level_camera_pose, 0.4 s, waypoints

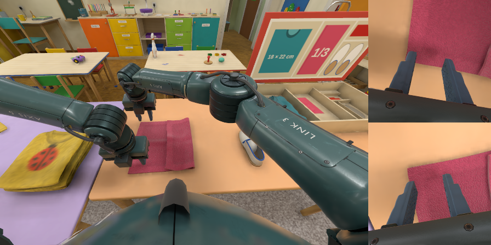R -167 392 421, -3 98 17, 100 2 7, 36. L -155 392 214, -2 99 16, 100 1 7, 36. Base. Head -3 45. Camera 445, 0 71 71, 100 0 0
R458598355497598517600502507036 L461598304498599516600501507036 B500500500 E500500

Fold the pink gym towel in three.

R456605355498598520600501507036 L459605304499599517600500507036 E501500
